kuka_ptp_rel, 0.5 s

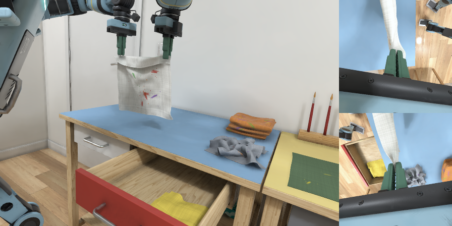R joints 123 7 -85 73 98 -99 -51, 529 -2 1086, 0 -1 -100, 89 46 0, 4. L joints 142 48 -104 116 111 -89 -17, 423 210 1088, 0 0 -100, -99 -13 0, 2. Torso joints 443. Base. Camera 160 -677 1058, 50 84 -23, 87 -49 9

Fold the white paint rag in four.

R: GRIP(6.0)
L: PTP_REL {A1 0.00, A2 -0.05, A3 -0.01, A4 -0.03, A5 0.01, A6 0.00, A7 0.01}
L: GRIP(4.6)
SET_base({forward 0.0, left 0.0, turn_left 16.51})
